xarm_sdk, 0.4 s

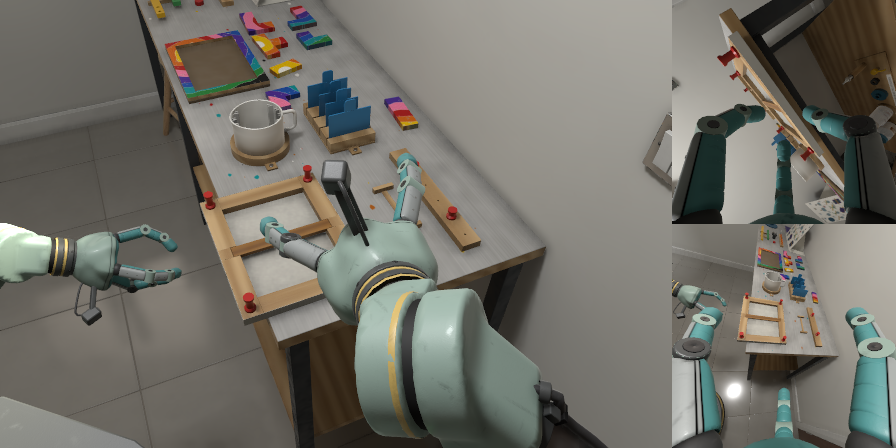R 405 -254 396, 79 39 -48, 36 -92 -16, 142, tips 0 -82 147, 71 41 147, -71 41 147. L 551 110 49, 52 -71 -47, -23 41 -88, 50, tips 0 33 147, 28 -16 146, -28 -16 147. Base. Camera 46 -343 790, 67 20 -72, 29 -96 1
right.set_servo_cartesian([405.2, -253.8, 395.5, -161.2, -59.8, 4.7])
right.set_gripper_position(850)
right.move_thumb(0.0, -81.8, 146.7)
right.move_index(70.7, 40.8, 146.7)
right.move_middle(-70.7, 40.8, 146.7)
left.set_servo_cartesian([550.5, 110.1, 48.9, -118.0, 2.5, -145.3])
left.set_gripper_position(296)
left.move_thumb(0.0, 33.0, 146.6)
left.move_index(28.2, -16.5, 146.5)
left.move_middle(-28.3, -16.4, 146.6)
base.move(0.0, 0.0, 0.0)

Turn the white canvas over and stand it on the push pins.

right.set_servo_cartesian([405.3, -254.1, 395.5, -161.3, -59.8, 4.8])
left.set_servo_cartesian([588.4, 83.7, 40.3, -102.8, 0.3, -140.2])
left.set_gripper_position(294)
left.move_thumb(0.0, 32.6, 146.6)
left.move_index(28.3, -16.4, 146.4)
left.move_middle(-28.4, -16.4, 146.5)
base.move(0.0, -0.1, 0.0)
